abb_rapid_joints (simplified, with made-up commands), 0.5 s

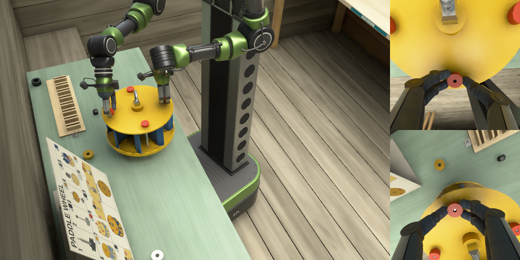R joints -27 5 93 18 -62 152, 492 23 192, 0 -1 -100, -61 -79 1, 21, tips 0 -21 145, 12 17 147, -12 17 146. L joints -15 -18 115 40 -104 84, 304 88 190, 0 0 -100, -48 -88 0, 21, tips 0 21 145, 12 -16 145, -12 -18 147. Torso joints 816. Base. Camera 978 1082 1230, -45 -54 -71, -77 64 -1
T_ROB_R: MoveAbsJ [-27.2,4.8,93.0,17.7,-62.1,151.6], v10, fine, tool0;
T_ROB_R: g_MoveTo 21.0;
T_ROB_R: Set_thumb [0.0,-21.0,145.1];
T_ROB_R: Set_index [11.5,17.2,146.6];
T_ROB_R: Set_middle [-11.5,16.9,146.2];
T_ROB_L: MoveAbsJ [-15.3,-17.9,115.0,40.2,-103.7,84.5], v10, fine, tool0;
T_ROB_L: g_MoveTo 21.4;
T_ROB_L: Set_thumb [0.0,21.3,144.9];
T_ROB_L: Set_index [11.5,-16.1,145.5];
T_ROB_L: Set_middle [-11.5,-18.2,146.5];
Set_torso [815.7];
Set_base [0.0,0.0,0.0];

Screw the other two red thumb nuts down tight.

T_ROB_R: MoveAbsJ [-22.5,15.7,78.9,39.6,-98.9,86.3], v200, fine, tool0;
T_ROB_R: g_MoveTo 29.1;
T_ROB_R: Set_thumb [0.0,-24.0,146.2];
T_ROB_R: Set_index [11.5,21.2,146.6];
T_ROB_R: Set_middle [-11.5,21.4,146.2];
T_ROB_L: MoveAbsJ [-22.4,-28.9,122.5,22.3,-59.7,144.0], v150, fine, tool0;
T_ROB_L: g_MoveTo 29.2;
T_ROB_L: Set_thumb [0.0,25.8,144.9];
T_ROB_L: Set_index [11.5,-21.3,146.5];
T_ROB_L: Set_middle [-11.5,-19.7,146.5];
Set_base [0.0,0.1,0.0];
